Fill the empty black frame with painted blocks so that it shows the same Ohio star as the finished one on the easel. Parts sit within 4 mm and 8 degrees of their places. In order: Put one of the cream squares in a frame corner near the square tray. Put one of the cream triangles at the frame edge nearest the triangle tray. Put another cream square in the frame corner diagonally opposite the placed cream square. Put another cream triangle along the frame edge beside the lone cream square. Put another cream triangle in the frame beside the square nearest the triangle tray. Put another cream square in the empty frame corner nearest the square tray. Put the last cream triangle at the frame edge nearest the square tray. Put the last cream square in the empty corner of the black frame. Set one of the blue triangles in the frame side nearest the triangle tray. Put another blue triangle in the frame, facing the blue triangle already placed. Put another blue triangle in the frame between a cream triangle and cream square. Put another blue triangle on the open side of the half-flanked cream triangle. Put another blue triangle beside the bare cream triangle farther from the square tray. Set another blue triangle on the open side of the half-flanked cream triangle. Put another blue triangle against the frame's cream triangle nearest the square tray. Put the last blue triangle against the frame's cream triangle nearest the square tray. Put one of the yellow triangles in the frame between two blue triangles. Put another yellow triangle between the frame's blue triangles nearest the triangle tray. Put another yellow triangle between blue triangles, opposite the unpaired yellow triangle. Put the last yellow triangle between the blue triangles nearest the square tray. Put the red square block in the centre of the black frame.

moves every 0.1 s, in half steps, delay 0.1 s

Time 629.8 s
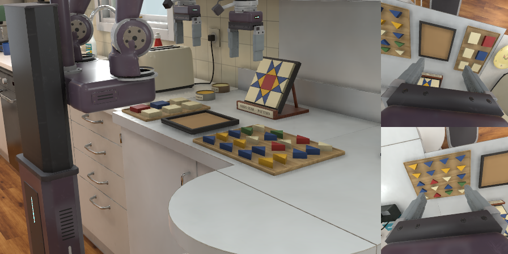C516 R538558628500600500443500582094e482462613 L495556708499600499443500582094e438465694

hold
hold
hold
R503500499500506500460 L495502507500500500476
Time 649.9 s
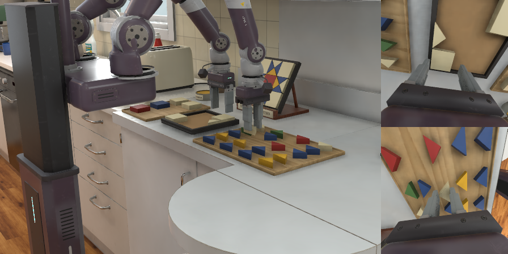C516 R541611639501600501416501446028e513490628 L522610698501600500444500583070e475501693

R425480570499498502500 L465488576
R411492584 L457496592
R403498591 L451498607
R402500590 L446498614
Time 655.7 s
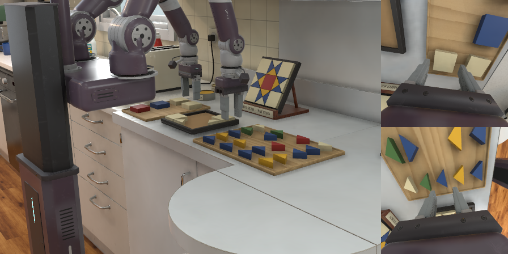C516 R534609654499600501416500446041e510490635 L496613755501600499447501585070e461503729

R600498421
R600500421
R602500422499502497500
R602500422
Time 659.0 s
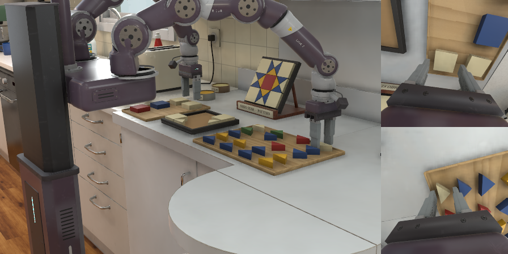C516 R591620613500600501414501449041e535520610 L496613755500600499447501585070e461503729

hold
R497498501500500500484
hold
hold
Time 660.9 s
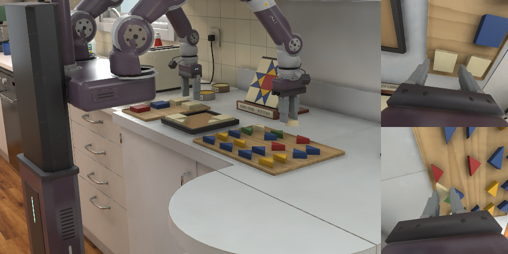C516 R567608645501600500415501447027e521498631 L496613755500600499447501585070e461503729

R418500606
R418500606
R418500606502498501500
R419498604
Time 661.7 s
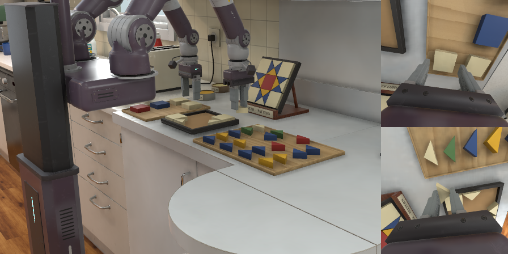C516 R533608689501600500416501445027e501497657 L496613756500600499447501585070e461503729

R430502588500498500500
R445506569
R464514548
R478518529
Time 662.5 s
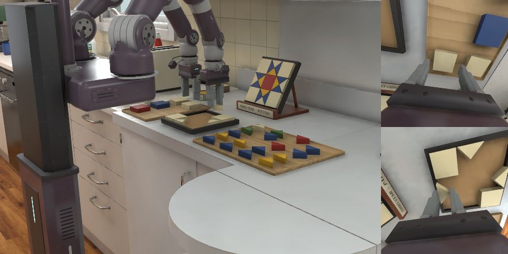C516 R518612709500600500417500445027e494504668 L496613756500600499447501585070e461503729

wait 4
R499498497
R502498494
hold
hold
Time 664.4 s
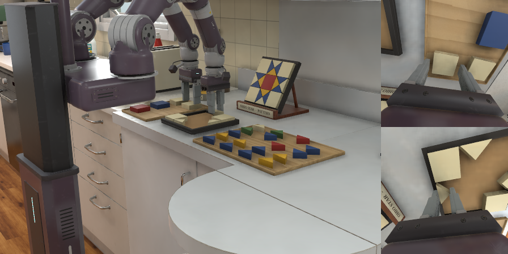C516 R518618709500600500417500445027e495508669 L496618756500600499447501585070e462507730

R500504500 L497508498
L497502498
hold
R499498497500500500508 L499498497501498498483
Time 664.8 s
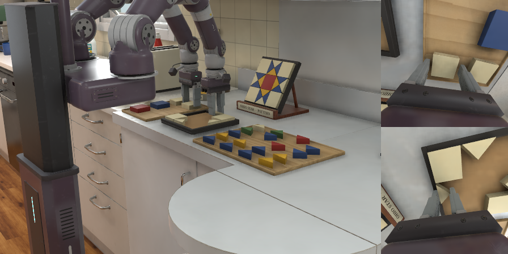C516 R518619709500600500417500445027e495509669 L496620756500600499447501585070e462508730

hold
L499498497500500500500
hold
hold
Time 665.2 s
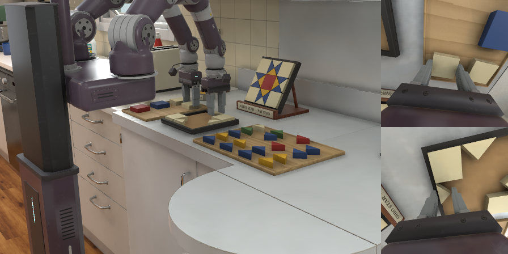C516 R518619709500600500417500445035e495509669 L496620756501600499446501584057e462508730

hold
R499488497 L499484497
R501476496500500500505 L499470497
R504462491 L501458491
R510456482 L503452478
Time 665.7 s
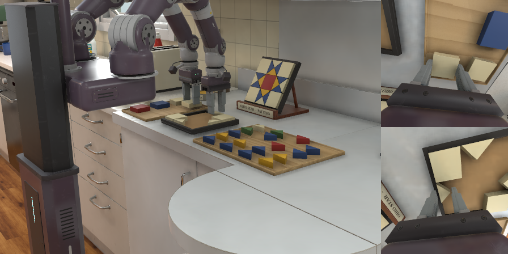C516 R519616709500600500417500445041e495505668 L496616756501600499446501584057e461504729

R524462468500498500500 L508456460
R537476453 L515466442
R551490436500498500500 L523480421500498500500
R564498420500496500500 L527492404
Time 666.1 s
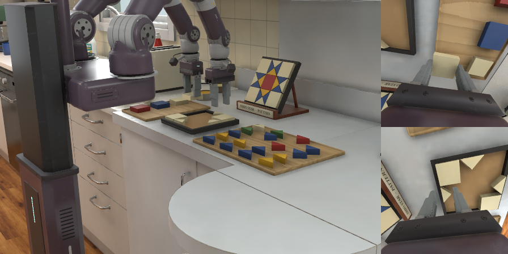C516 R525609702500600500417500444040e499500662 L499608746501600500446501584057e462497721

R574498410500496500500 L527496397
R577498405500496500500 L524498398
R573498407500496500500 L521502413497498501500
R566500414498496499500 L516506431
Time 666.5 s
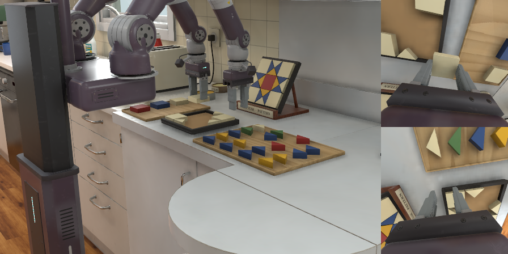C516 R541609683500600501419500441040e509498651 L504608726501600500445500584057e466495709

R556506429 L510512454
R545514446499498497500 L505516472
R529518464499498497500 L501514488
R516518480
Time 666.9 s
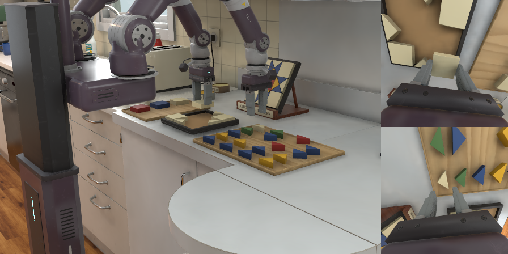C516 R552611669500600501420501440040e515501644 L507611717500600499445501583057e469497705

R506510492 L497500501
R499504497
hold
hold
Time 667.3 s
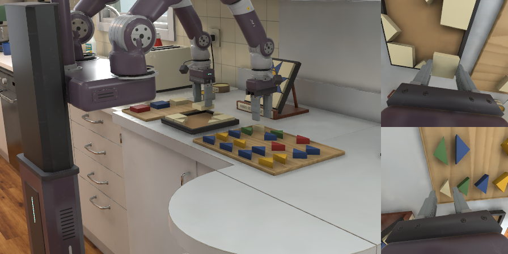C516 R554614668501600500420501440040e516502644 L507611717500600499445501583057e469497705

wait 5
R497498501 L497498501
R496498502 L496498502
hold
hold
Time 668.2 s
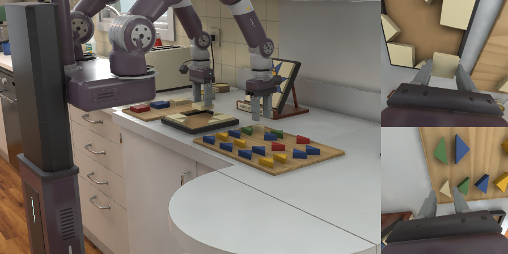C516 R554614668501600500420501440040e516502644 L506611717500600499445501583057e469497706

hold
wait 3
L498506499
R498500499 L498514499
R498510499 L498520499
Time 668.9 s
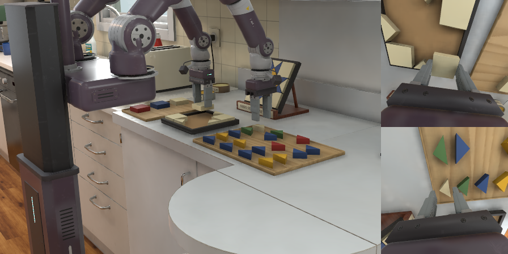C516 R554614668501600500420501440040e516502644 L506613717500600499445501583057e469499706

R498522499 L498524499
R498524499 L499522502
R500520500 L501516506
R498514499 L499508504
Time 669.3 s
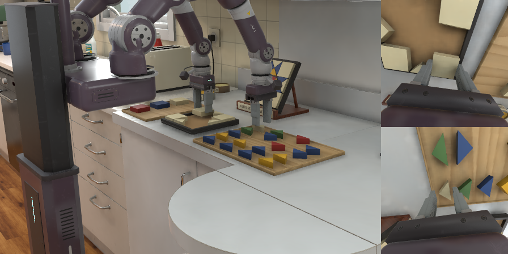C516 R554619668501600500420501440040e518506645 L507618718500600499445501583057e471502707

R498508499 L498502503
hold
hold
hold
R497498501500498500484 L500500500500500500510
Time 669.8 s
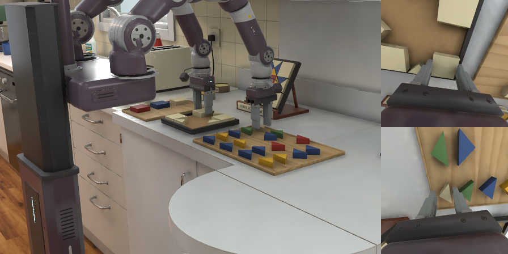C516 R554620668501600500420501440040e518507645 L507618718500600499445501583057e471503707

L500500500500500500508
R497498501500500500500
hold
hold
hold
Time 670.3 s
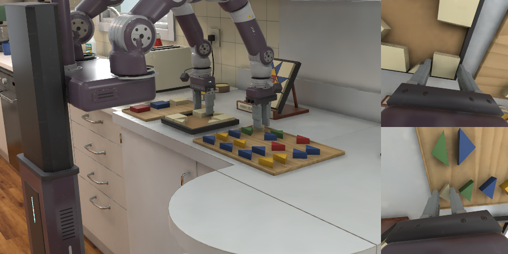C516 R554620668501600500421501439028e518507645 L507619718500600499445501583065e471503707

R498484499 L497486501
R496470499 L496474502500500500505
R489458505500506500500 L493462510
R478452514500516500500 L488456521
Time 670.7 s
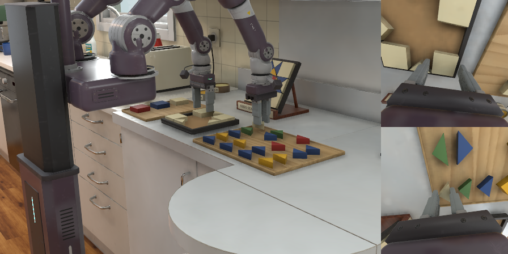C516 R553615668501600500420501441028e516503644 L507614719500600499445501583070e470500707

R461456529500528500500 L481462542500502500500
R442466543500542500500 L471474563
R420480559500560500500 L461488589502504501500
R404492573500572500500 L453496608502504501500
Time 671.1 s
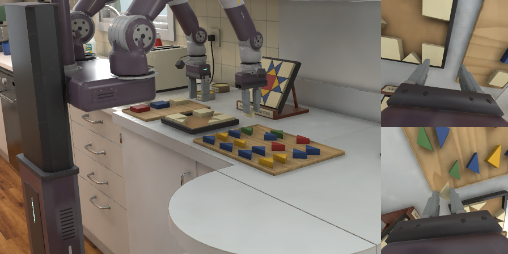C516 R542608677502600500405502468028e508496649 L501608732500600499446501584070e464496714

R396498577501578503500 L450498616500504500500
R394500577502580501500 L449498618501504498500
R395500576502580501500 L449498618503506499500
R395498576502580501500 L450500611
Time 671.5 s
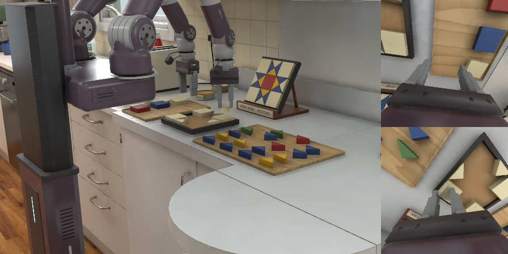C516 R520608693502600499403502524028e495495659 L491608756501600499449502586070e457498729

R396498577502580501500 L457508594503504502500
R399500574502578501500 L467514577
R413504564502566501500 L478516553502502501500
R432508550502552501500 L487516530
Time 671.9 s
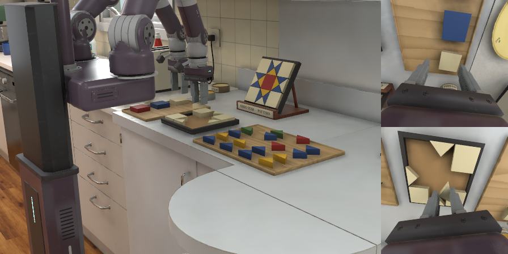C516 R500608708502600499430502571028e483497668 L484611773500600499451501587070e452503738

R454514532503536502500 L495512511
R471516517503522502500 L500506500503500499500
R485512507502512501500
R494506501
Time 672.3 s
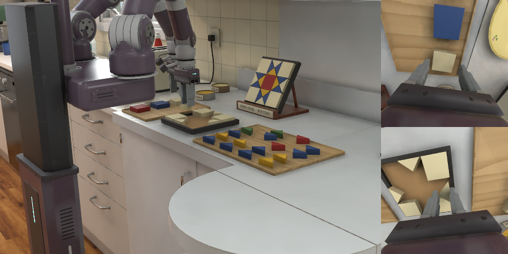C516 R493611713500600500444501583028e479500671 L483613775500600500451500587070e452505739

hold
hold
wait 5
R501498496 L501496496
hold
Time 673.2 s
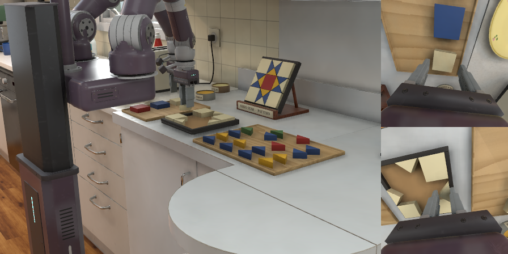C516 R493612713500600500445500583028e479500671 L483613775501600500451500587070e452505739

R501498496
hold
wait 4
R499506497
R499514497 L499500497
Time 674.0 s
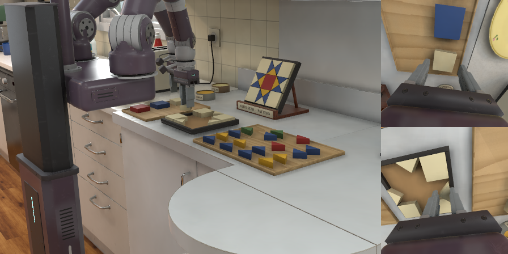C516 R493612713500600500445500583028e479501671 L483613775501600500451500587070e452505739

R499520497 L501512496
R499522497 L501526496
R498520499 L501528496
R497516501 L498524496
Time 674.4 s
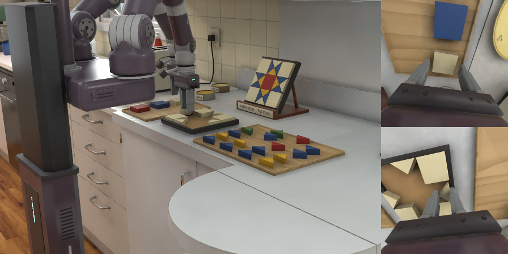C516 R493617713500600500445501583028e480504673 L484617775500600500451500587070e453508740

R497510501 L499514497
R498504499 L499508497
L499502497
hold
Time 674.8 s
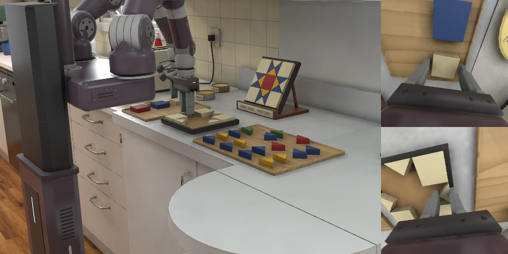C516 R493619714500600500445500583028e480506674 L484620775500600500451500587070e454510741

R499498497500500500510 L499496497500500500483
R499498497500500500508
hold
L499498497
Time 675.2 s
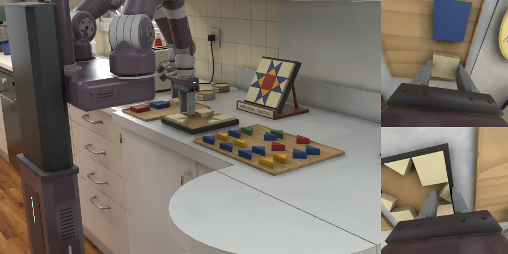C516 R493619714500600500445500583036e480506674 L484620775500600500451501587057e454510741

hold
hold
R499488497 L499484497
R501476496500498500505 L499468497
R505462489500496500500 L501456488
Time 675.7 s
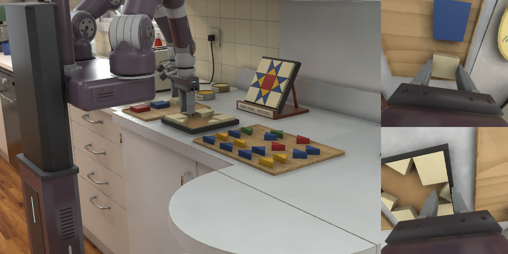C516 R493617714500600500444501583039e480504673 L484617775501600500451500587057e453508740

R512456482500492500500 L501452477
R524464468500482500500 L505456457
R539478454500474500500 L509466438
R553490437500464500500 L514480415500498500500
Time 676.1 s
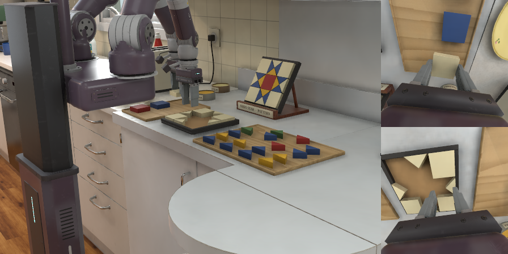C516 R498610708500600500435500576041e482497668 L485609767501600500451500587057e453499734

R565496423500454500500 L518492396
R574500410500448500500 L519496380498498499500
R580500404498444499500 L519498370497496501500
R582498401498442499500 L519498365
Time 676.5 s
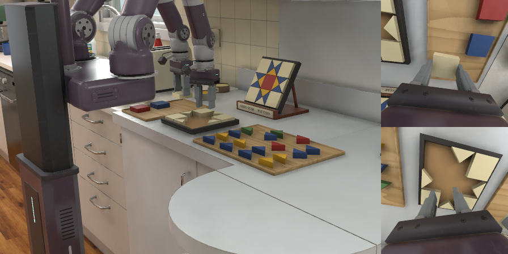C516 R513609690500600500412500547041e493493659 L489608743500600500449500586057e457493721

R584498402498440499500 L521498364498498499500
R584498402498440499500 L519498365498498499500
R582500401498440499500e530500467 L519498365497496501500e529488423
R582498401498442499500 L519498365497496501500
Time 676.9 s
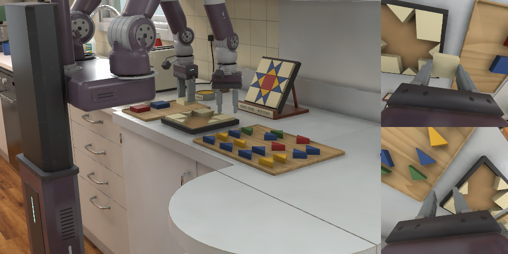C516 R531609670500600500400500505041e504492647 L493608715500600501447499585057e462489705

R584498402500442500500 L520500368
R581500407501444498500 L518500374498498499500
R572500416499450497500 L516500385
R558506433497458498500 L511502406496498499500
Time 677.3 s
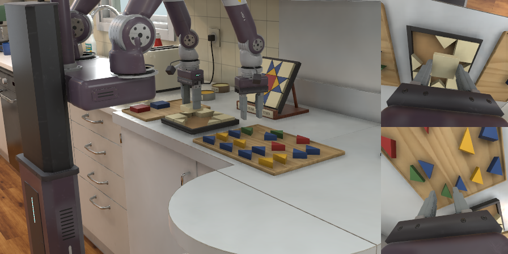C516 R548609651500600501406501465041e514493634 L497608690500600501446499584057e466489688

R543512447497468498500 L508506428496498499500
R530516467499478497500 L506512453
R518518481499486497500 L503516471
R507512490 L500514486
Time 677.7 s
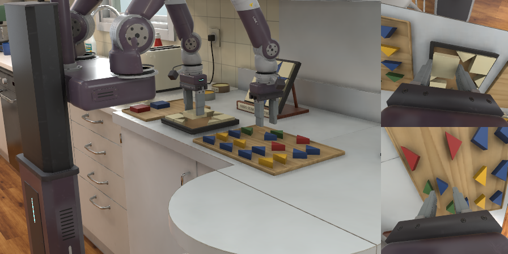C516 R555613643501600501414501449041e519497629 L499610678500600500445500584057e467492681

R502504497
hold
hold
L497500501
R497498501
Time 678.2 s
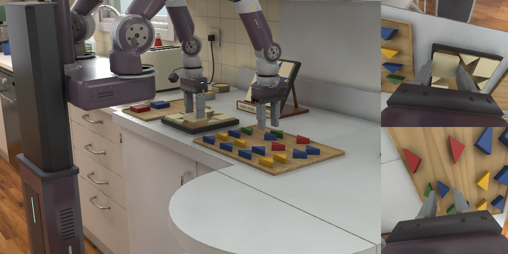C516 R556614642501600500414501448041e519498629 L499611678500600499445501584057e468492680

hold
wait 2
R496498502
R495498504 L495498504
hold
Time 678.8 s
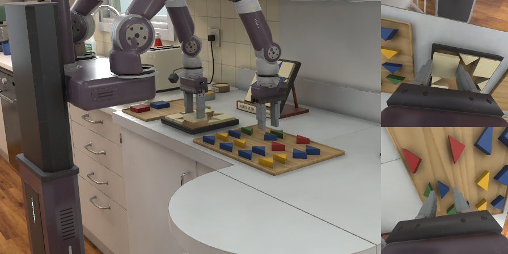C516 R556614642501600500414501448041e519498629 L499612678500600499445501584057e468492680

R496496502
hold
hold
hold
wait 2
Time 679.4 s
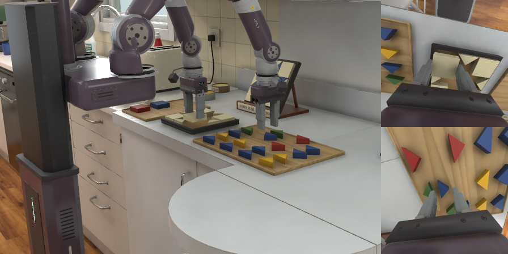C516 R556614643501600500414501448041e519498629 L499612678500600499445501584057e468492681

L497506501
R497500501 L496514502500498500500
R497510501 L496520502
R500522500 L497524501
R498526499 L497522498
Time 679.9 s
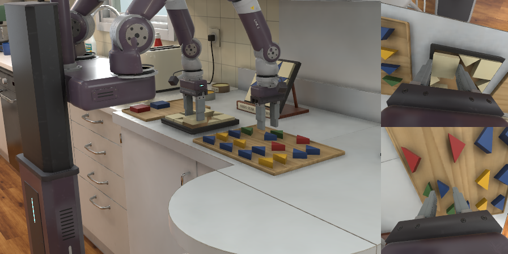C516 R556616643501600500414501448041e520500630 L499615678500600499444500583057e470496681

R497520501 L496516495
R497512501500500500500 L495508497
R497506501 L496504499
hold
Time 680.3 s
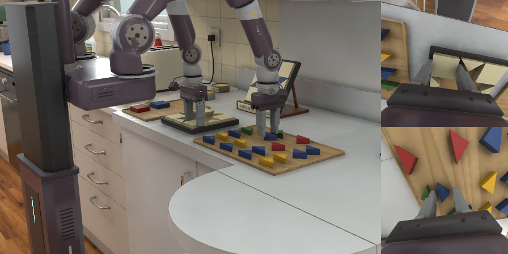C516 R556620643501600500414501448041e521503630 L498618677500600500444500583057e471498680

hold
hold
R497498501500500500483 L497498501500500500510
L497498501500500500508
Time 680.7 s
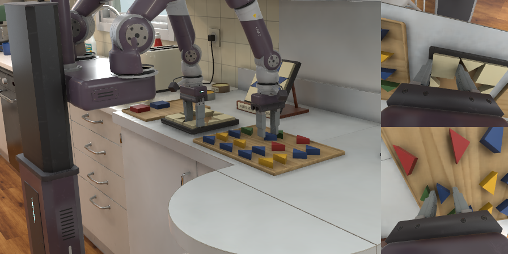C516 R556620643501600500414501448028e521503630 L498619678500600500444500583068e471498680

hold
hold
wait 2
R497484501 L498488499
R496470502 L497476501500500500505
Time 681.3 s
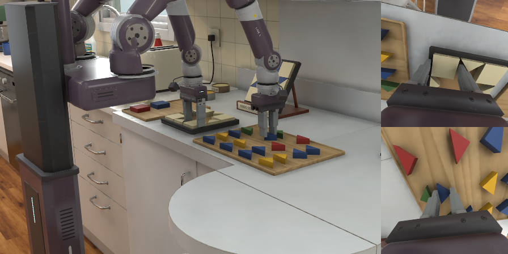C516 R556620643501600500414501448027e521502630 L498618678500600500444500583065e471497680

R490458508 L490462508
R480452518 L484456520
R466454535 L470462540
R452464552500498500500 L455474559500498500500
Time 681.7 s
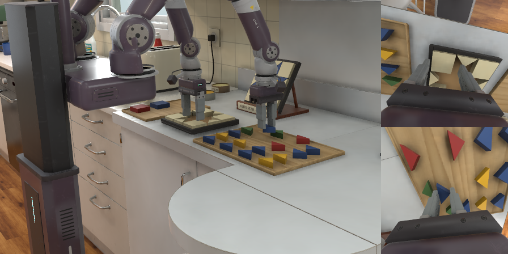C516 R553611645501600500414501448027e516495631 L497611680500600499444501583070e466490683

R435480574 L440486580
R420492588500498500500 L429496597
R413498595501496503500 L423500605502498501500
R410500596 L422500607502496501500
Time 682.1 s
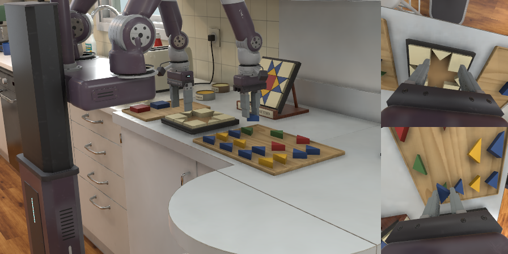C516 R539608661502600499415501447027e507491642 L484609698500600499444501583070e460486697

R411500594502498501500 L422498607
R415500592502498501500 L420498606503498499500
R426502580 L420500606503498499500
R442506564502498501500 L420500606502496501500
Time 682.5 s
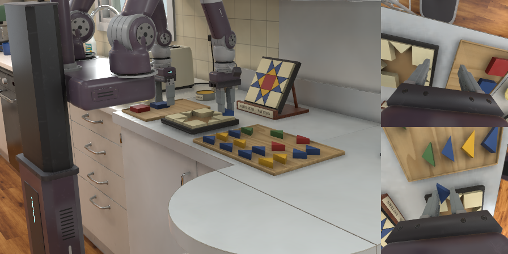C516 R521608681501600499416501445027e496492654 L468608720501600499442502582070e450484714

R459512542 L419500607
R476516525 L422500604503498502500
R489514509 L433508587503498502500
L446514568
